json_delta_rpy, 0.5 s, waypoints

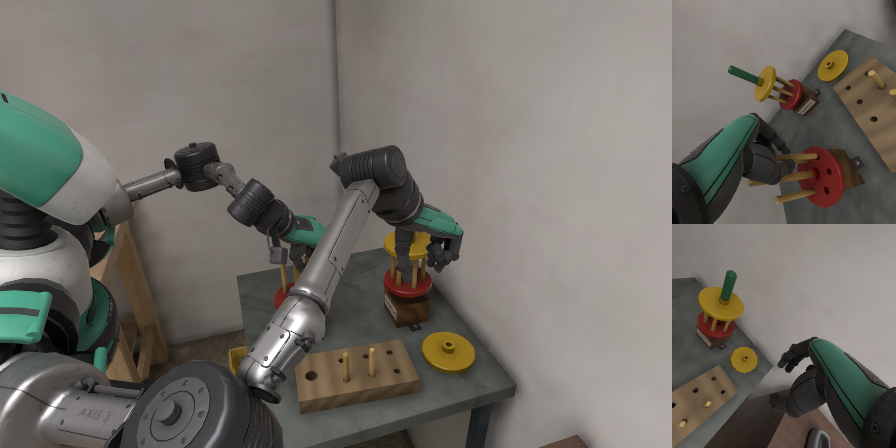R 619 -201 303, 1 0 -100, 99 17 1, 41, tips 15 19 125, 23 74 126, 6 75 125, -10 40 66, -21 39 59. L 506 28 200, 1 34 -94, -100 3 0, 0, tips 15 -35 124, 16 -56 126, 7 -43 71, -10 -40 63, -21 -40 57. Base. Camera 296 -659 687, 32 81 -48, 92 -39 -4

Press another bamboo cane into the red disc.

{"right": {"position": {"x": 0.2, "y": -0.1, "z": -0.3}, "thumb": {"thumb_x": 0.0, "thumb_y": 0.1, "thumb_z": 0.0}, "index": {"index_x": 0.0, "index_y": -0.1, "index_z": 0.0}, "middle": {"middle_x": 0.0, "middle_y": -0.4, "middle_z": 0.0}, "ring": {"ring_x": 0.0, "ring_y": 0.0, "ring_z": -0.3}, "little": {"little_x": -0.4, "little_y": 0.1, "little_z": -0.8}}, "left": {"position": {"x": 2.4, "y": 8.1, "z": -14.7}, "thumb": {"thumb_x": -0.1, "thumb_y": -2.6, "thumb_z": 0.0}, "index": {"index_x": 0.0, "index_y": 3.3, "index_z": -1.1}, "middle": {"middle_x": 0.0, "middle_y": 0.1, "middle_z": 0.4}, "ring": {"ring_x": -0.1, "ring_y": 0.0, "ring_z": 0.3}, "little": {"little_x": -0.1, "little_y": 0.1, "little_z": 0.4}}, "base": {"forward": -0.1, "left": 0.1, "turn_left": 0.0}}
